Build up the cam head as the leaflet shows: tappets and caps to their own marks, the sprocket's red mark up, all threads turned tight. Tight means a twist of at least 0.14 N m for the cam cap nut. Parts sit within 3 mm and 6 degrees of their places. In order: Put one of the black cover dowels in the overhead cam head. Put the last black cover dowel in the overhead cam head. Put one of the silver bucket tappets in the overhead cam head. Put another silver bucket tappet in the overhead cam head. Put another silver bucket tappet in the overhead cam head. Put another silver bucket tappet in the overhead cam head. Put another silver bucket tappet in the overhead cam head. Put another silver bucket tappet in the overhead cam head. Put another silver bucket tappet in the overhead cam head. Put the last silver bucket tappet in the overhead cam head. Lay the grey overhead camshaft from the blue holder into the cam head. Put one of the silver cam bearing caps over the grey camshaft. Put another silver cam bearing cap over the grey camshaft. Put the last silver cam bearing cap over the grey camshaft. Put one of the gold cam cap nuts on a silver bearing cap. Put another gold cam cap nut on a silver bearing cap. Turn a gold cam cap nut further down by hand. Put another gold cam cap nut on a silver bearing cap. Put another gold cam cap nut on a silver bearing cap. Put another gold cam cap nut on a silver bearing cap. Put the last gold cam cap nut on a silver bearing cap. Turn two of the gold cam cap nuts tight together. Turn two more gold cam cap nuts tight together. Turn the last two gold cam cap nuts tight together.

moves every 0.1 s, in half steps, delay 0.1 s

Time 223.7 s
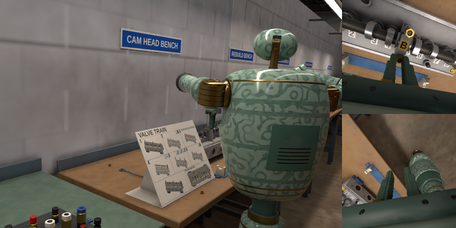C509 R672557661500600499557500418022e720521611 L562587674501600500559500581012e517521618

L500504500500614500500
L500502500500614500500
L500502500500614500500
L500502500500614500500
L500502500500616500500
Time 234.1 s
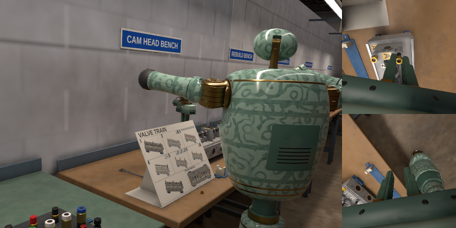C509 R672557661500600499557499418022e720521611 L522584641501600500444501583012e475518587

hold
L500502500
L498504500
L500506500
L500506498
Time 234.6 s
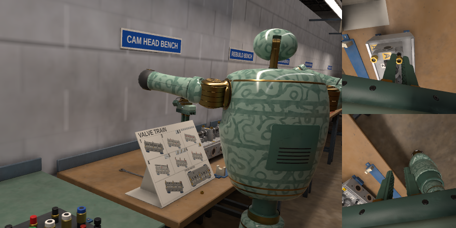C509 R672557661500600499557500418022e720521611 L522584641501600500444501583012e475519587

L500508498
L500510498
L500512500
L500510500
hold
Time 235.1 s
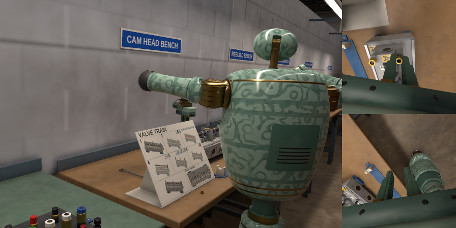C509 R672557661500600499557500418022e720521611 L522587641501600500444501583012e475520587

hold
hold
L500504500500548500500
L500504500500598500500
L500504500500612502500
L500504500502614502500e502480500
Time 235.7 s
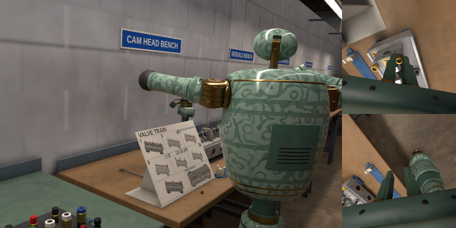C509 R672557661500600499557500418022e720521611 L522587641501600500477500597012e475519587

L500504500500614500500
L500504500500614500500
L500504500500616500500
L500504500500616500500
L500502500500614500500
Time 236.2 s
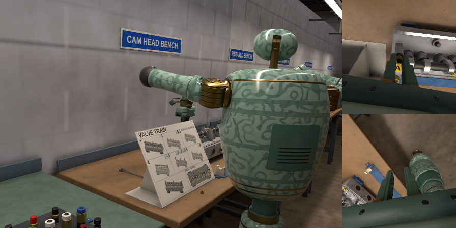C509 R672557661500600499557500418022e720521611 L522587641501600500575500566012e476515587

L500502500500614500500
L500502500500616500500
L500502500500614500500e506484501
L500502500500614500500
L500502500500616500500
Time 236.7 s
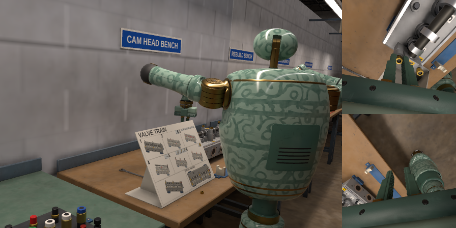C509 R672557661500600499557500418022e720521611 L522587641501600500593499464012e477512588

L500502500500616500500
L500502500502614500500
L500502500500614500500
L500502500500614500500
L500502500500614500500
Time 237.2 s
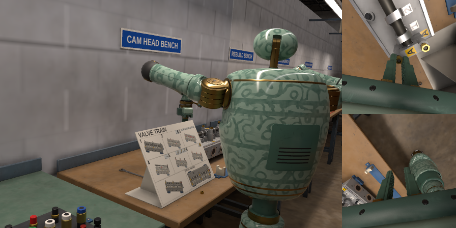C509 R672557661500600499557500418022e720521611 L522588641501600500510500401012e477509588

L500502500500614500500e507488505
L500502500500614500500
L500502500500616502500
L500502500500614500500
L500502500500606500500
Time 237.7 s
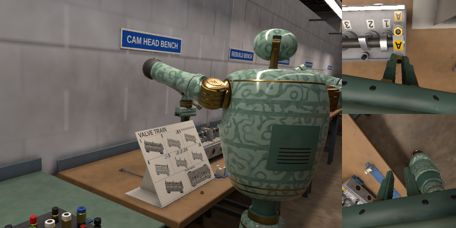C509 R672557661500600499557500418022e720521611 L522588641501600500416500445012e479506588

L500502500500566500500
L500502500500522500500
hold
hold
L500500500
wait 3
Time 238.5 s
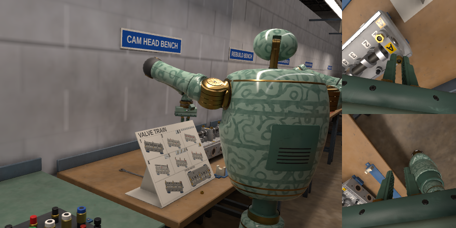C509 R672557661500600499557500418022e720521611 L522588641501600500400501493012e479505589

L500500500500500500510
hold
hold
hold
L500492498
L500478500
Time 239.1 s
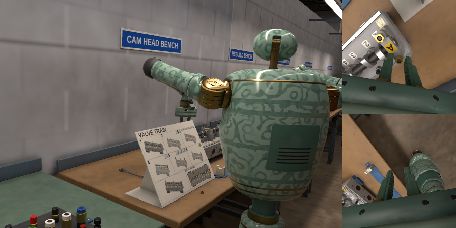C509 R672557661500600499557500418022e720521611 L522588641501600500400501493022e479506589

L502466500
L502464498
L502472498
L500486500
hold
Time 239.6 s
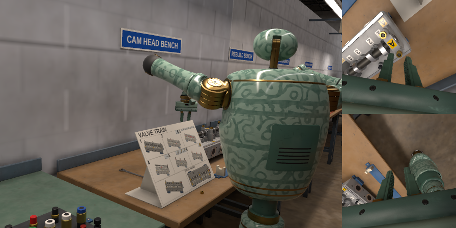C509 R672557661500600499557500418022e720521611 L522580641501600500400501493022e479502587

hold
hold
B500499501
B501495506
B504488514
